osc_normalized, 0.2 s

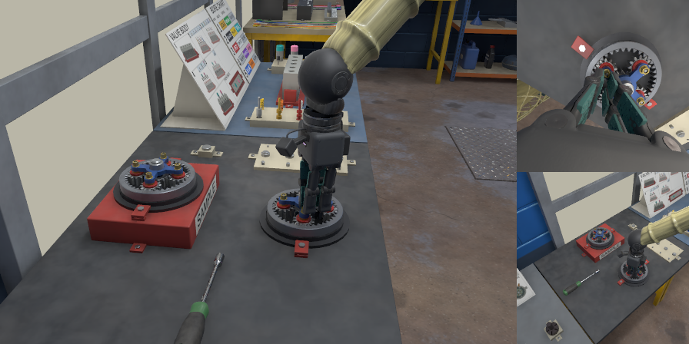R 615 -224 69, 1 1 -100, 59 -81 0, 9. Base. Camera 456 475 509, 32 -82 -47, -93 -36 0

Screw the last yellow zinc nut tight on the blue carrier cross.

[-0.014, 0.047, -0.001, -0.005, 0.006, -0.658, 1.00, 0.000, 0.000, 0.000]
